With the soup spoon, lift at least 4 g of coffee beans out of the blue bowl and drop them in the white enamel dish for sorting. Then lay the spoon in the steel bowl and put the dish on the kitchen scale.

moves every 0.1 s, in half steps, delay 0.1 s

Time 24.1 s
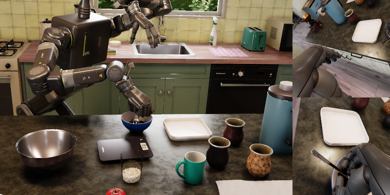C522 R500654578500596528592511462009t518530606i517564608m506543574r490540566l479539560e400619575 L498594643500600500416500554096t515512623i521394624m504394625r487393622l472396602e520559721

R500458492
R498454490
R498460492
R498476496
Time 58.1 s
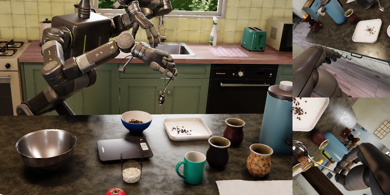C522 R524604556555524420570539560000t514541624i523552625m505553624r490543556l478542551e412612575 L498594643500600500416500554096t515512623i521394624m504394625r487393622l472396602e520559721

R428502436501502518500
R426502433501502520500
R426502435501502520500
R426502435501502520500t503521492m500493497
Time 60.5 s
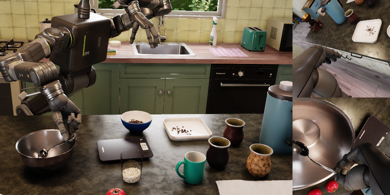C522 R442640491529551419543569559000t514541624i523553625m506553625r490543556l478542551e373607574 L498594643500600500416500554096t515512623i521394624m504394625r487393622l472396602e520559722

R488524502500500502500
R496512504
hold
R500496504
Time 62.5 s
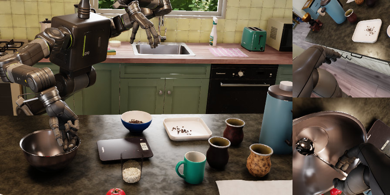C522 R440643493529551419542569559023t515530624i524564625m507570625r490541563l478540557e370607575 L498594642500600500416500554096t515512623i521394624m504394625r487393622l472396602e520560722

R489452528m500497501
R493436522m500495500r500500502l501500501e486478504
R495422518m500495500
R496422512
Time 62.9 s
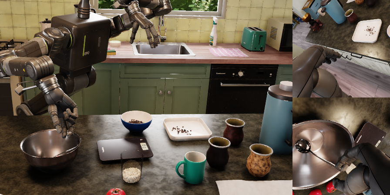C522 R438631497529551419542569559021t515529625i524564625m507566626r490541566l479540559e366602576 L498594643500600500416500554096t515512623i521394624m504394625r487393622l472396602e520559722

R496438510l500499501
R498462508
R498480504
R500492502
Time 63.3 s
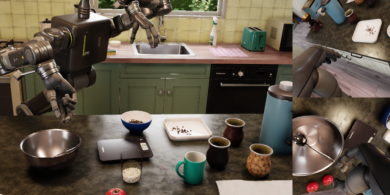C522 R438622498529551419542569559020t515529625i524564625m507564626r490541566l478539560e367601576 L498594643500600500416500554096t515512623i521394624m504394625r487393622l472396602e520559722

hold
hold
Rt500499500i500502501
Rt500491502i500512503m500506501r500500503l501500501
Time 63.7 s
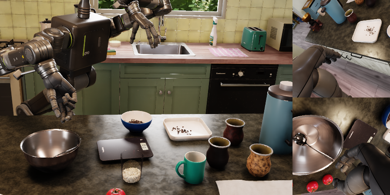C522 R438622498529551419542569559020t515529625i524565626m507564626r490541566l478539560e367601576 L498594643500600500416500554096t515512623i521394624m504394625r487393622l472396602e520559722

Rt500476502i499523502m499520502r500499523l502497513
Rt500466500i498534499m498531502r498523549l499509538
Rt501468497i497526497m498533499r497554551l494540547
Ri498518496m498523497r498564530l491566527
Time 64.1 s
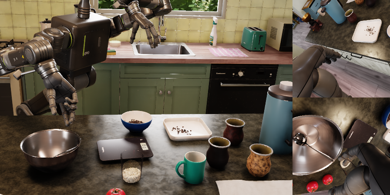C522 R438622498529551419542569559085t515497625i522599626m505594628r488561616l478548599e367601576 L498594643500600500416500554096t515512623i521394624m504394625r487393622l472396602e520559722

Rl493551506
Rt500497499r500519498l499526494
Rr500507498l501509496
R506496508500504496500t500509501i500493501m500494500r500496499l501483504
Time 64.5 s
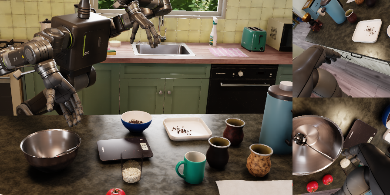C522 R438622498529551419542569559096t515488623i521606624m504606625r487605622l472600605e367601576 L498594643500600500416500554096t515512623i521394624m504394625r487393622l472396602e520559722

R517496519502510492500t500515501i500488501m500488500r500489500l500486505
R535496533506518486500t500515501i500488501m500488500r500488500l500496502
R550496548509526480500t500512500i500488500m500488500r500488500l500502501
R566498560513536472500t500513500i500488500m500488500r500489500l501495501
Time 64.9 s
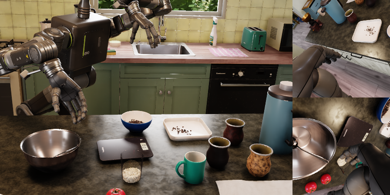C522 R444622504524552418556562555073t515504624i521591626m504592625r487592622l472592608e366602576 L498594643500600500416500554096t515512623i521394624m504394625r487393622l472396602e520559722

R576496571515542468500t500513500i500489500m500488500r500488500l501486501
R583496575515544466500t500512500i500489500m500488500r500488500l500488500
R587496577515546466500t500510500i500488500m500488500r500488500l500490499
R587496579515546465500t500509500i500488500m500488500r500488500l500496500
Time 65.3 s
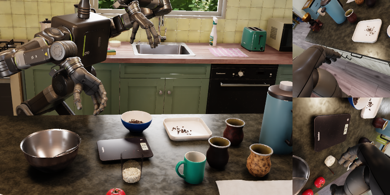C522 R458622516512556418579544542046t515518624i521578626m504579625r487579622l472578609e368603575 L498594643500600500416500554096t515512623i521394624m504394625r487393622l472396602e520559722

R587496579515544466500t500503500i500497500m500499500r500494500l500497500e550516490
R585496577515542468500t501516496i500492498m500496499r500495500l500496500
R585494575515540468500t500502500i500498500m500497500r500498500
R585496577515540468500t500507498i500494499m500496499
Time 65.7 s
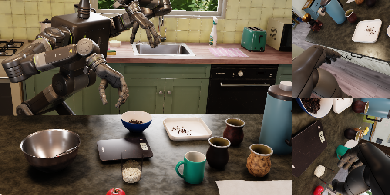C522 R478622534500564423597518514023t516531623i521567625m504570625r487569622l472571609e383609573 L498594643500600500416500554096t515512623i521394624m504394625r487393622l472396602e520559722

R587494577513540468500t501516495i500489498m500494499
R585496577513540470500t499496501i500501500m500499500
R585500577513540470500
R585502575513540468500m500502501
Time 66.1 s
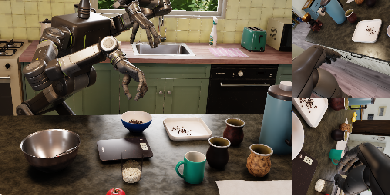C522 R494622548494571430599499490016t515534622i521563624m504567624r487569622l472571609e398613574 L498594643500600500416500554096t515512623i521394624m504394625r487393622l472396602e520559722

R585506577513540468500e611522532
R583506575513540470500e611518540
R583508575513540470500e610516550
R582514573515540470500e606518558
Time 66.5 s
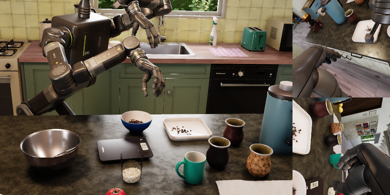C522 R514625565491580441588478457028t514526624i521568625m504568625r487569622l472571609e427619583 L498594643500600500416500554096t515512623i521394624m504394625r487393622l472396602e520559721

R580520573515542468500e600518567
R574532569515544466500e590520573
R566544560515546465500e575524575
R556558552515546465500e563528574
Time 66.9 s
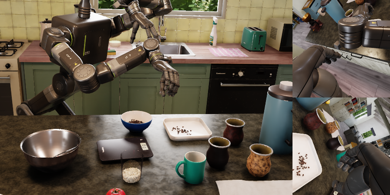C522 R530632580494588453563467430028t514526624i521568625m504568625r487569622l472571609e446623597 L498594643500600500416500554096t515512623i521394624m504394625r487393622l472396602e520559721

R550568546515546466500e555530574
R545566542513542468500e548524572
R537560535513538470500
R529544529511530476500
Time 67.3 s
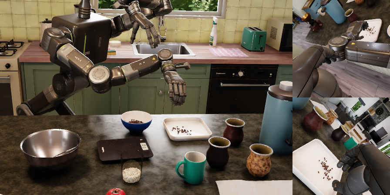C522 R540646589502593464530465411028t514526624i521568625m504568625r487569622l472571609e456629612 L498594643500600500416500554096t515512623i521394624m504394625r487393622l472396602e520559721

R519532521507522482500
R512520512504514490500
hold
R500498500500500498500
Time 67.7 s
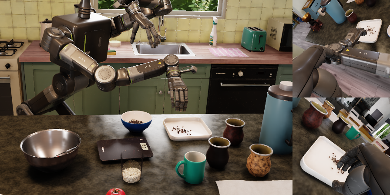C522 R543651592506594467517466407028t514526624i521568625m504568625r487569622l472571609e459629618 L498594643500600500416500554096t515512623i521394624m504394625r487393622l472396602e520559721

hold
hold
R496516500t501502500i500501500r500498500l500498500
R496536500t501507499i500498500m500498500
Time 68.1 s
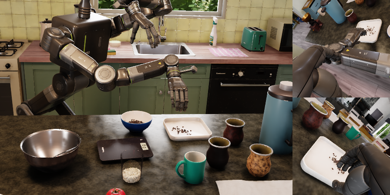C522 R543652592506594467517466408027t515526624i521568625m504568625r487569622l472570609e458630618 L498594643500600500416500554096t515512623i521394624m504394625r487393622l472396602e520559721

R496544498t500501500i500499500
R498534500t500504499
R498528500t500498500i500499500
R498522502
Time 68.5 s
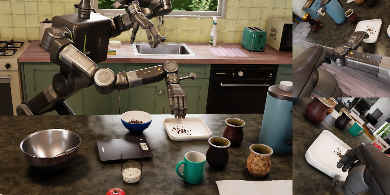C522 R543661591506594467517466408022t515530624i521567625m504566625r487567622l472569609e457634619 L498594643500600500416500554096t515512623i521394624m504394625r487393622l472396602e520559721

R498514502
hold
Rt500497501
hold
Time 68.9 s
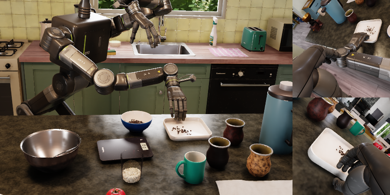C522 R543662591507594466517466408021t515530623i521566625m504566625r487567622l472569609e457634620 L498594643500600500416500554096t515512623i521394624m504394625r487393622l472396602e520559721

Rt500498501i500499500m500497500r500497500l500497500
Rt500501501i500496500m500495500r500495500l500495500
Rt500502501r500495500l500495500
Ri500496500m500495500r500494500l500495500
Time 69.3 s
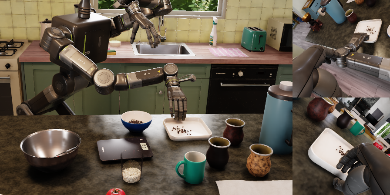C522 R543662592507594467517466408016t515531624i521563625m504562625r487563622l472564609e457634620 L498594643500600500416500554096t515512623i521394624m504394625r487393622l472396602e520559721

Rt500503500i500496500m500495500r500494500l500495500
Rt500503500i500496500m500495500r500494500l500495500
Rt500504500i500496500m500495500r500499499l500495500
Ri500496500m500495500l500495500
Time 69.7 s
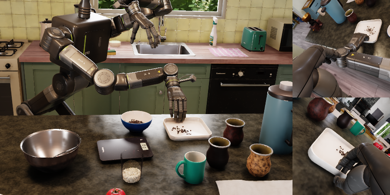C522 R543662591506594467517466408008t515535624i521559625m504557625r487557622l472559609e457634620 L498594643500600500416500554096t515512623i521394624m504394625r487393622l472396602e520559721

Rt500503500i500496500m500495500l500495500
Rt500503500i500496500m500500499
Rt500503500i500495500m500501499
Rt500498500i500495500
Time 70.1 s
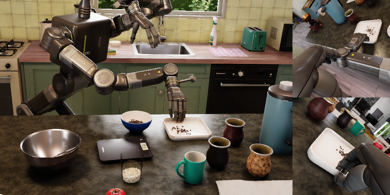C522 R543663591506594467517466408001t515539624i521555626m504555625r487559621l472554609e457634620 L498594643500600500416500554096t515512623i521394624m504394625r487393622l472396602e520559721

Rt501512495i500493497m500494498r500499500l501497500
Rt503526488i499487493m501490497r501498499
Rt505536480i499482490m501488495r501496499
Rt505534482l501498499
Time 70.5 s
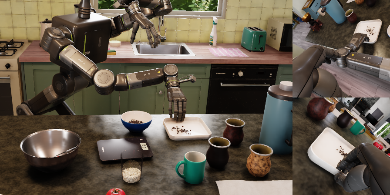C522 R543663591506594467518466408000t515542623i520553625m505553626r488557620l472552610e457635620 L498594643500600500416500554096t515512623i521394624m504394625r487393622l472396602e520559721

Rt505532482i499480490m500488494l501497499
Ri501480490r500498499
hold
hold
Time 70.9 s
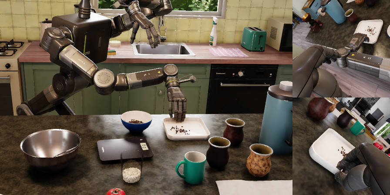C522 R543663591506594467518466408000t516542623i522554625m503553626r488555620l473550609e457635620 L498594643500600500416500554096t515512623i521394624m504394625r487393622l472396602e520559721

hold
hold
R498494500
Rt503531483m502488493r500499500l499499500
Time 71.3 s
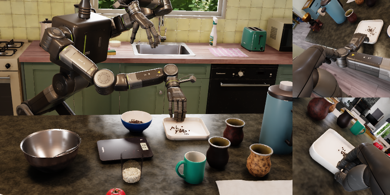C522 R543663591506594467518466408000t517542623i522554625m503553626r488555620l473550609e457634620 L498594643500600500416500554096t515512623i521394624m504394625r487393622l472396602e520559721

hold
R496496500
hold
R498496500
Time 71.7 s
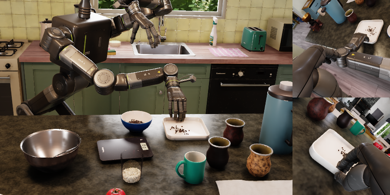C522 R543663591506594467518466408000t517542623i522554625m506553626r488555620l473550609e457634619 L498594643500600500416500554096t515512623i521394624m504394625r487393622l472396602e520559721

R498486502494500498500
R498476504490500498500
R498470504486500498500t501530483r500499500l499500500
R498468504486500496500
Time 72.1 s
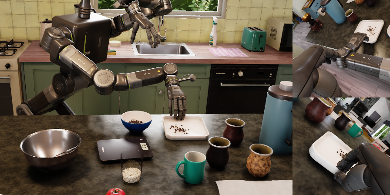C522 R543659591507592461517461410000t517543623i522554625m506553626r488555620l473550609e457634619 L498594643500600500416500554096t515512623i521394624m504394625r487393622l472396602e520559721

R498470504486500496500
R498474502488502498500t501529484i497478489m499487492r500497499
R498482502492502498500
R498490502494500498500
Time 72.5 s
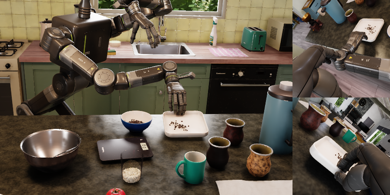C522 R543655591508589455516454413000t518543622i522555626m507553626r488554621l472550609e457633619 L498594643500600500416500554096t515512623i521394624m504394625r487393622l472396602e520559721

hold
hold
Rt499528485m497486492l501499500
hold
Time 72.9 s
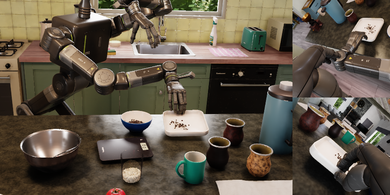C522 R543655591509588454516453413000t518543622i522555626m508553626r488554621l472550609e457634619 L498594643500600500416500554096t515512623i521394624m504394625r487393622l472396602e520559721

hold
R498498502m496485491r501497499
hold
hold
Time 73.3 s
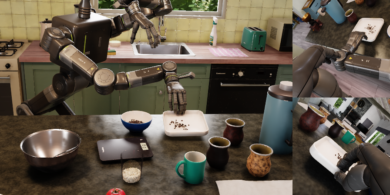C522 R543655591509588454516453413000t517543622i522555626m504553626r488554621l473549609e457634619 L498594643500600500416500554096t515512623i521394624m504394625r487393622l472396602e520559721

Ri497477488m501487491
hold
R494486500496500500500
R490468496494500500500t499528485i498476488m504489493e498488486
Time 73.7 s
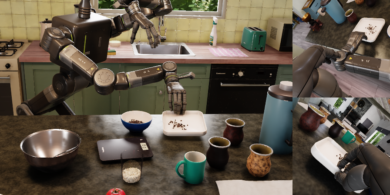C522 R542654591509588454516453413000t517543622i521556626m501552625r488553620l473549609e457634619 L498594643500600500416500554096t515512623i521394624m504394625r487393622l472396602e520559721

R484454491492500500500
R480444489490500498500
R474446485490500498500t498527486m500486492
R467450481490498500500
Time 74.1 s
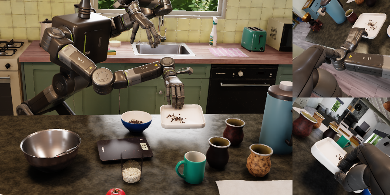C522 R539645589510586449516448416000t517543622i520555625m506553625r488553620l473549609e455632613 L498594643500600500416500554096t515512623i521394624m504394625r487393622l472396602e520559721

R455464472492498500500
R443476462494496500500
R436488454496496500500e440512442
R432492452498496500500e434512442
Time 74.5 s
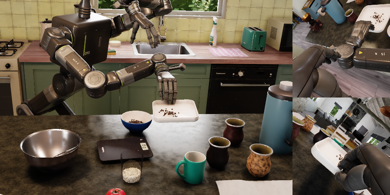C522 R528640581511584447518446418000t516543623i520555625m504552625r488553620l473549609e446633603 L498594643500600500416500554096t515512623i521394624m504394625r487393622l472396602e520559721

R432496452498494500500e432512446
R432498454498494500500e430512452
R432496454498496500500e427508455
R432494454498496500500e425504457
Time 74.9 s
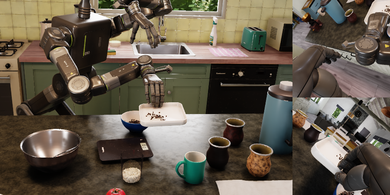C522 R516640572513584447521446419000t516543623i520555625m503552625r488553620l473549609e435635595 L498594643500600500416500554096t515512623i521394624m504394625r487393622l472396602e520559721

R434494454498494500500e423502461
R434496454498494500500e419498463
R432496454498496500500t498527486
R432496454498496500500
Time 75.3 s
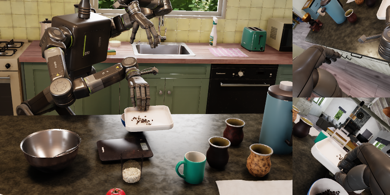C522 R500640560516584448524446420000t516543623i520555625m503552625r488553620l473549609e414636584 L498594643500600500416500554096t515512623i521394624m504394625r487393622l472396602e520559721

R434494454498494500500
R433496456498494500500
R433498456498496500500
R434502454498496500500e411472483
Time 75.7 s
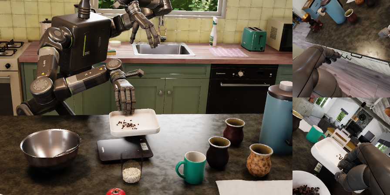C522 R487640550517584449527446421000t516543623i520555625m503552625r488553620l473549609e396633580 L498594643500600500416500554096t515512623i521394624m504394625r487393622l472396602e520559721

R443508460498496500500t497526486m502486491
R453520470498496500500
R471530483
R480538489
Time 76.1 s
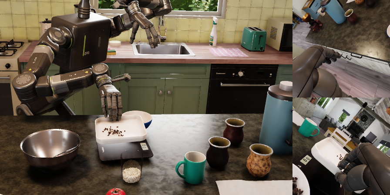C522 R477645543519584449530446421000t515542623i520555625m501552625r488553620l473549609e382629579 L498594643500600500416500554096t515512623i521394624m504394625r487393622l472396602e520559722

R488540494
R492538498
R494526500
R496510502
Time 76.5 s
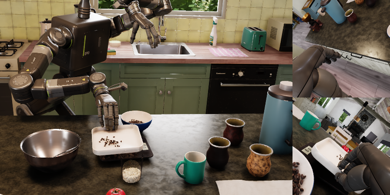C522 R475653542519584449530446421000t515542623i520555625m501552625r488553620l473549609e379631580 L498594643500600500416500554096t515512623i521394624m504394625r487393622l472396602e520559722

hold
R500494502
hold
hold
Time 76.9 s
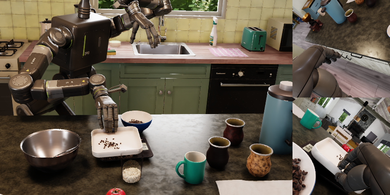C522 R475654541519584449530446421000t515542623i520555625m501552625r488553620l473549609e379631580 L498594643500600500416500554096t515512623i521394624m504394625r487393622l472396602e520559722

hold
hold
Rt498527487m504486491r500498499l499500500
R500500504498498500500
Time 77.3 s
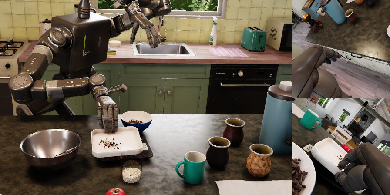C522 R475653541519584449530446421000t515542623i520555625m502552625r488553620l473549609e379631580 L498594643500600500416500554096t515512623i521394624m504394625r487393622l472396602e520559722

R500510508498496500500
R500516508502494500500
R502514506508496502500
R502508502514498506500
